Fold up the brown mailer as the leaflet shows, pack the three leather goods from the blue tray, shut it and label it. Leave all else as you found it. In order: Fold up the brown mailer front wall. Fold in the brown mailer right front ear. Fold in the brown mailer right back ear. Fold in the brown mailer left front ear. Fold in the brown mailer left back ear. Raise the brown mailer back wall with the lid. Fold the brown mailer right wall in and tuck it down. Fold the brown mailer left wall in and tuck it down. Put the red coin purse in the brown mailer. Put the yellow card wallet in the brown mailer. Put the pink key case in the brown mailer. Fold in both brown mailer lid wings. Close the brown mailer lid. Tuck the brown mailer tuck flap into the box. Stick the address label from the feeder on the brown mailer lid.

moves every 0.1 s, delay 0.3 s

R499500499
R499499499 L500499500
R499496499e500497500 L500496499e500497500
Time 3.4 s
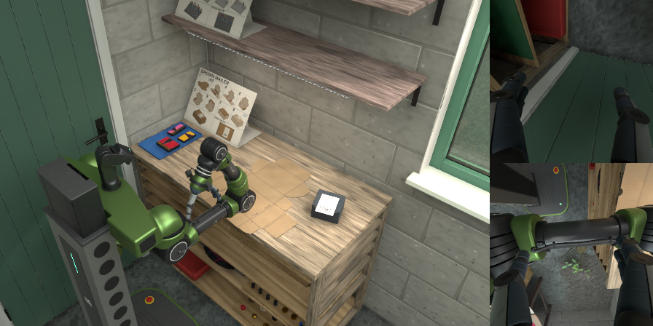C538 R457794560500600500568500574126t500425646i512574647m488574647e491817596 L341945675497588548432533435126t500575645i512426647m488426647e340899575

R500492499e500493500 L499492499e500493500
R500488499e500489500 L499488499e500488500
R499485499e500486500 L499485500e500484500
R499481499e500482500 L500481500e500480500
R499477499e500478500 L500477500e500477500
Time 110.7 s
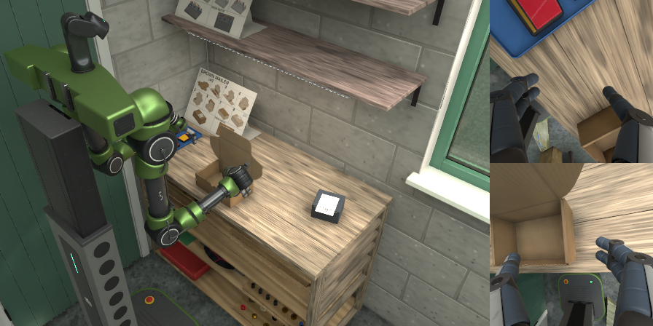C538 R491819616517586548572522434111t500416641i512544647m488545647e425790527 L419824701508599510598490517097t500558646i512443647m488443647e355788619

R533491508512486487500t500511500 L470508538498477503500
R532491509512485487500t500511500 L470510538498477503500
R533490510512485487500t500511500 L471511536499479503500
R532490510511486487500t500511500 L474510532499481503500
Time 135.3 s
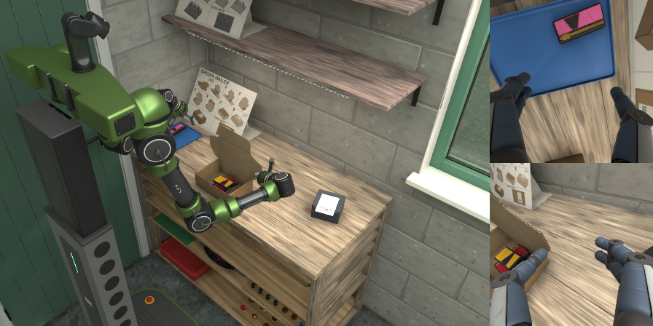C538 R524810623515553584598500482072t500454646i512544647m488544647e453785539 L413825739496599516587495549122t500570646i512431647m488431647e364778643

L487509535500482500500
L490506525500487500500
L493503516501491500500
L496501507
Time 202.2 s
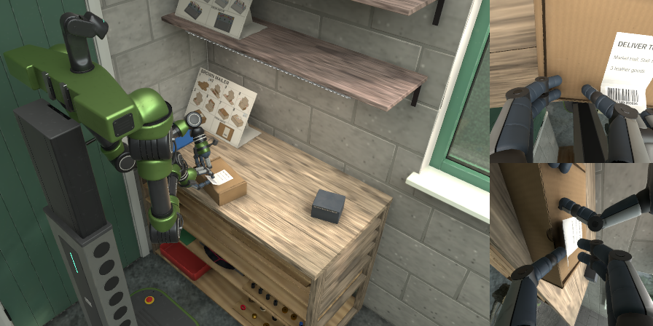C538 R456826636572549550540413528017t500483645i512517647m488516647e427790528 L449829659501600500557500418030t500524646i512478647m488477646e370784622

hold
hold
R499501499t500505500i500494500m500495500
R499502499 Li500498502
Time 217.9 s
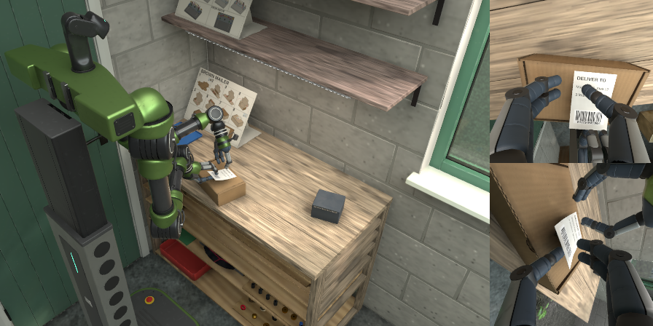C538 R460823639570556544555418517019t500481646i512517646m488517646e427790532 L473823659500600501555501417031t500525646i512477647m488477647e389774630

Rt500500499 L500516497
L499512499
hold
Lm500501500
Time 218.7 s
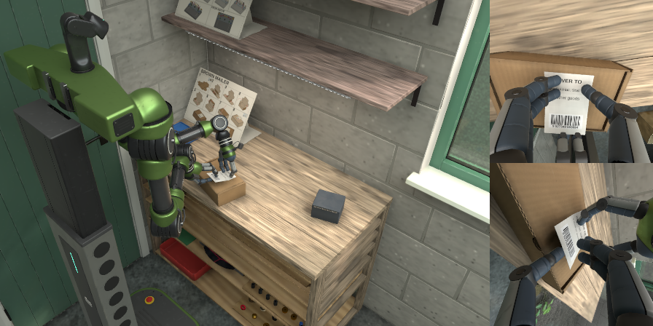C538 R459824639567561542559422520019t500481645i512517646m488517646e427789534 L477828651500600501555500417030t500524645i512477646m488476647e391774626

L491491495
L484488489
L478491485
L477496484
R499500499t500500501 L483503488
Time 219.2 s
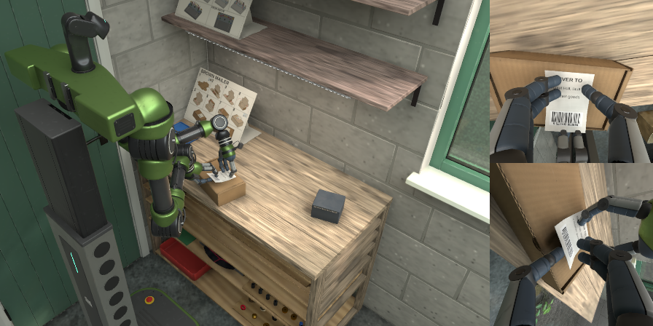C538 R460825639567562542559422520019t500481645i512517646m488517646e427790534 L477827651500600500555500417030t500524646i512477647m488477647e390775626

R500501500 L490509493
R500502500 L496512498
R500502500 L499513499
L499509500
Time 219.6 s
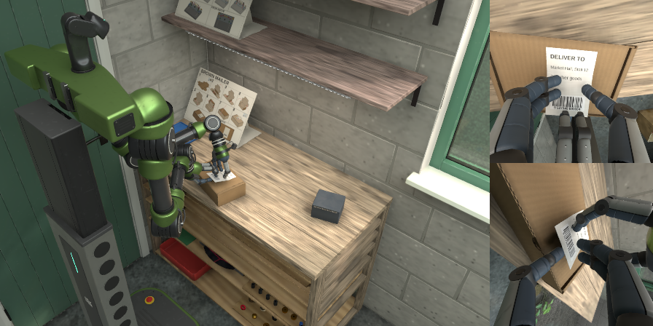C538 R459824639567561542559422520019t500481645i512517646m488517646e427789534 L470826646500600501555500417030t500524646i512477647m488477647e383779622

R499501499 L499506499
hold
Rt500501499
hold
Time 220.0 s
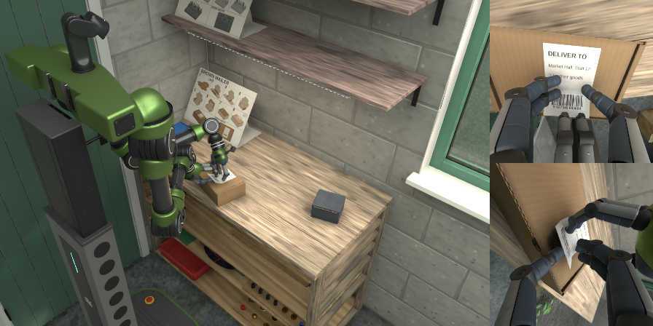C538 R460825639567561542559422520019t500481646i512517646m488517646e427789534 L469829646500600501555500417030t500524645i512476646m488477647e382780621

hold
Li500501501
hold
R498499498t500501500
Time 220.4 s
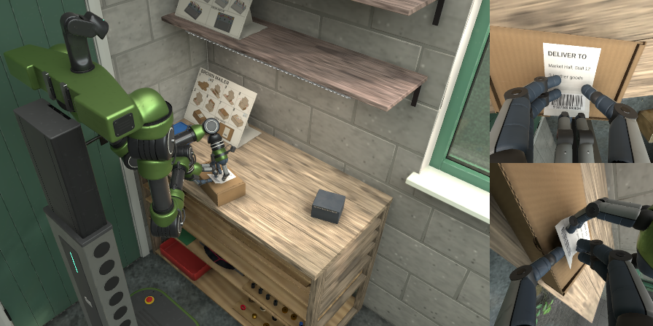C538 R459826639567561542559422520019t500481646i512517646m488517646e427789534 L469829646501600501555500417030t500524645i512476646m488477647e382780621

R496500497 Lm500499500
R494499496 L499506499499499501500i500501501
R494499496
R495499497 Li500502501
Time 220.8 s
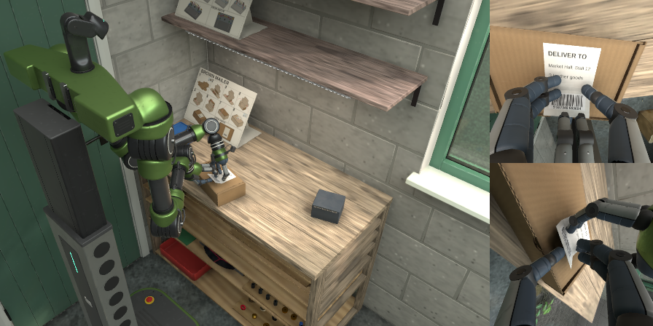C538 R459825639567561542559422520018t500481645i512517646m488517646e427789534 L469829646501600501555500417030t500524645i512477646m488477647e382780621

hold
hold
R500500499
Lm500501500
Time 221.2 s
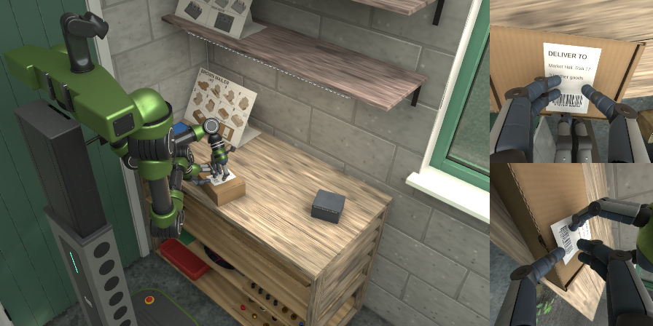C538 R457825638567561542559422520017t500482645i512517646m488517646e427790532 L469829646501600501556500417030t500524645i512477646m488477647e382780621

hold
hold
hold
R501500500
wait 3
R492494492
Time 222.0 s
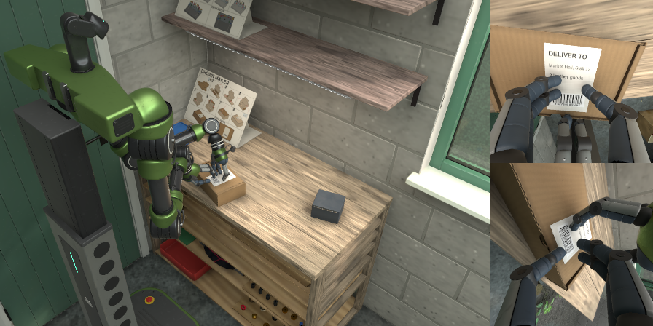C538 R457825637567561542559422520017t500482645i512517646m488517646e427790532 L469829646500600501556500417030t500524645i512477647m488477647e382780621

R486488484500499499500 L499505499t500501501
R486483472499498498500 L499499499
R491481464499497497500 L497493497
R499479455499497495500 L487491491
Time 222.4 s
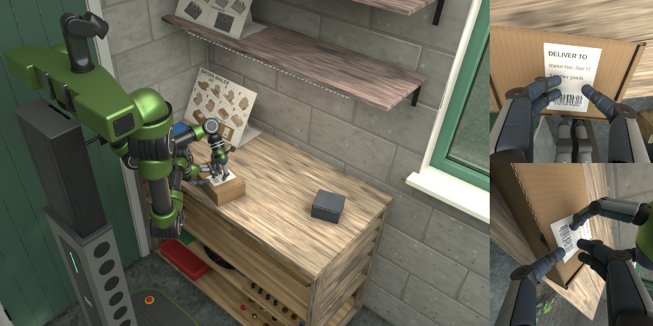C538 R457825637567561542559422520017t500482645i512517646m488517646e427790532 L469829646500600501556500417030t500524645i512477647m488477647e382780621

R503478450499496494500 L478490484t500499500i500500499
R506478447498496493500 L474497482t500499499i500499499
R506478446498495493500 L479504485
R507478447498495493500 L488511492
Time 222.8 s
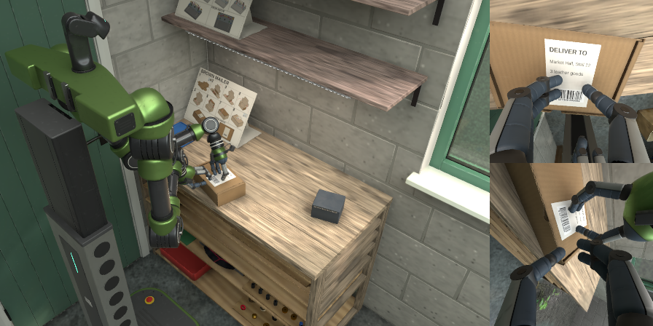C538 R454818624568559544555420523017t500482645i512517646m488517646e427789521 L467827645500600500556500417030t500525646i512478647m488477647e381780621

R508479451498496493500 L495513497
R506486466 L499510500
R503493482499499497500 L499506500
L499505500
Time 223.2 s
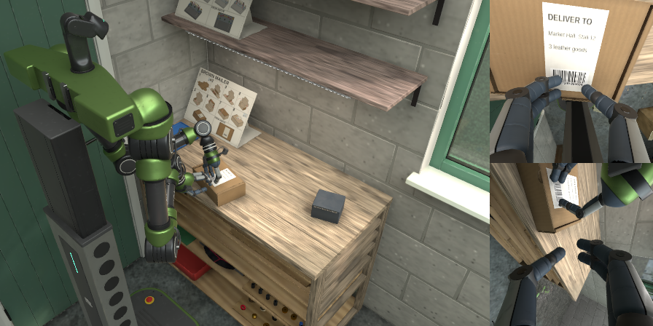C538 R456810605569555547547417528017t500482645i512517646m488517646e427786503 L461828640500600500556500417029t500524645i512477646m488477647e374784617

Li500500501
hold
Lm500499500
Lt500500501
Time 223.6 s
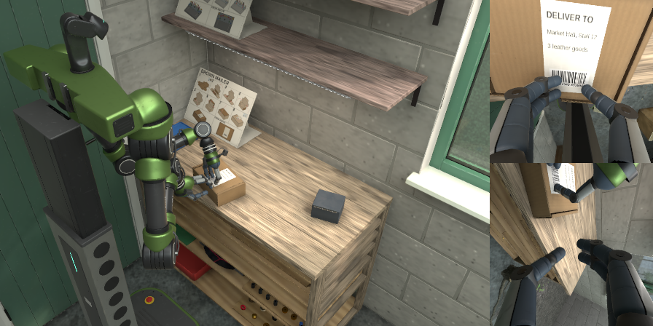C538 R457807599570553547544415530017t500482645i512517646m488517646e427783494 L461829640500600500556500417029t500524645i512477646m488477647e374784617

R500499499t500495500i500505500m500505500 L499503500t500505501i500494501m500494500
R503494491502500497500t500487500i500513500m500513500 L498491501500500500500t500516501i500484501m500485500
R507489482505500494500t500479500i500521500m500521500 L496477505500501498500t500528500i500472500m500479500
R510485475506500491500t500474500i500526500m500526500 L489467515499501494500t500533498i500467499m500474500
R510484472507500490500t500474500i500526500m500526500 L480465526498502489500t500519499i500480499m500481500
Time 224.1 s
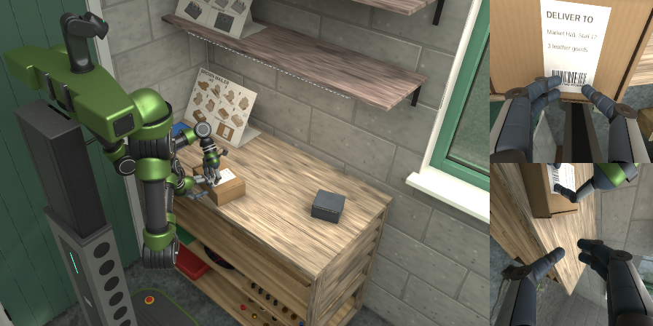C538 R457807599570553547544415530021t500480645i512518646m488519646e427783494 L461829640500600500556500417032t500525645i512477646m488475647e374784617

R509485474506500490500 L470469538497502484500t500507500i500492500
R507486478506500492500 L465472545496502481500
R506490484504500494500t500497500 L463474549496502480500
R504493490503500496500 L464475550496502480500t500499500i500501500
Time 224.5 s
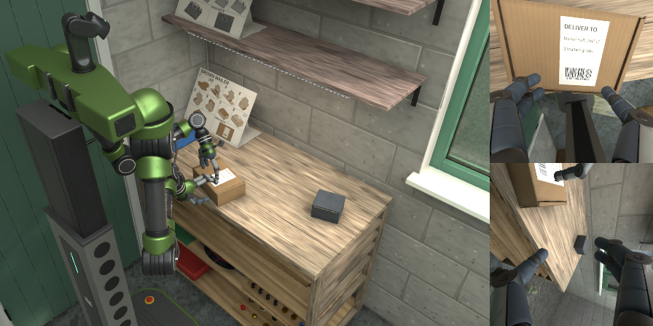C538 R461802591575542551535409524078t500452646i512546647m488547647e428779484 L457819646509600499554494416091t500556645i512446646m488449647e372785618

R502497495 L466476547497503481500
L470479541497502483500
L477484530498502488500
L485490519499501492500
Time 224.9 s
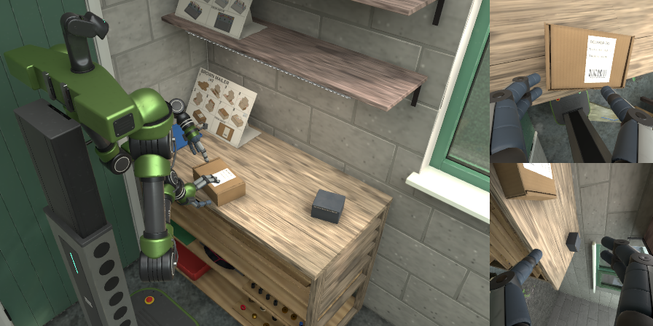C538 R463799585578535553529406519089t500446646i512552647m488553647e429773474 L445810663532594493549477416090t500554646i512446647m488447647e363786621

L492494509
hold
hold
hold
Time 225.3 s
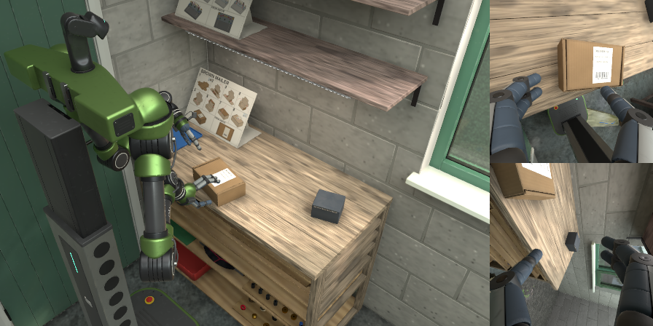C538 R463799585578534553529406519089t500446646i512552647m488553647e429772474 L438805673545589490543468415090t500554646i512447647m488447647e360786625

hold
hold
R498499499
hold
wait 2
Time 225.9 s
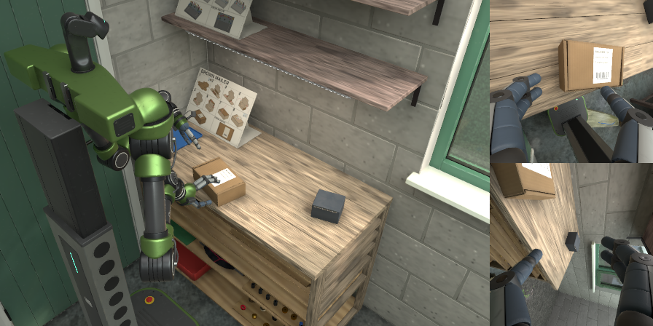C538 R463799585578534553529406519089t500446646i512552647m488553647e430772474 L438804673546588490543468415090t500554646i512447647m488447647e360786625

hold
hold
hold
hold
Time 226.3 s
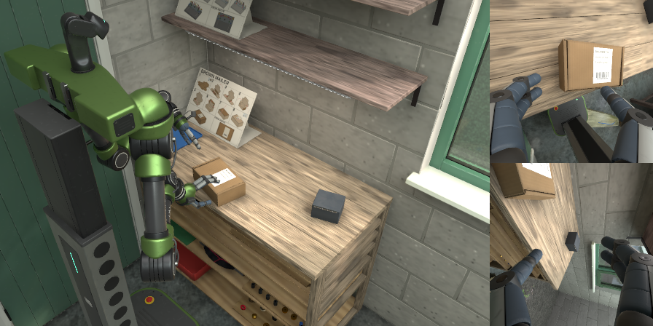C538 R463799585578534553529406519089t500446646i512552647m488553647e430772474 L438804673546588490543468415090t500554646i512447647m488447647e360786625

hold
hold
hold
hold
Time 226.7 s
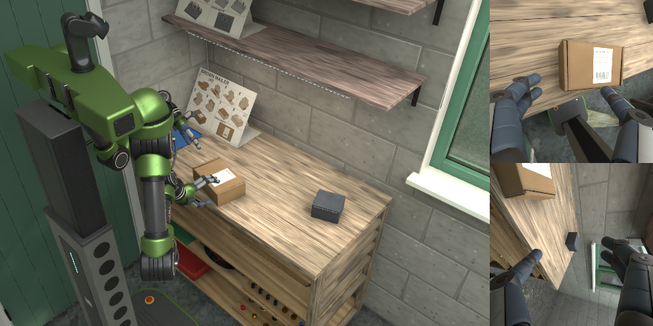C538 R463799585578534553529406519089t500446646i512552647m488553647e430772474 L438804673546588490543468415090t500554646i512447647m488447647e360786625

done
